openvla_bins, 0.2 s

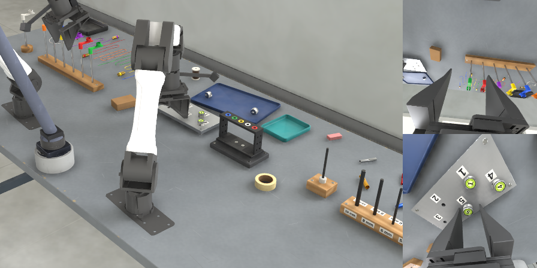R -52 -67 1783, -3 87 49, 28 47 -84, 40. L -426 -279 1816, 23 72 66, -64 -40 65, 75. Camera 885, 3 -86 -51

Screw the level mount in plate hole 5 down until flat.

127 128 128 129 115 121 135 128 128 128 128 128 128 255
